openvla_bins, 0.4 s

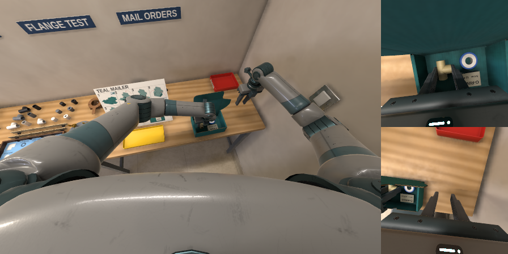R 329 -160 832, -2 36 93, 98 -18 9, 40. L 82 -19 916, -4 27 96, 98 -18 9, 42. Base. Head 1 63. Camera 831, 0 -45 -89

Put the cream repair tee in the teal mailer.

128 128 128 128 128 128 79 128 129 130 128 128 128 106 128 128 128 128 128
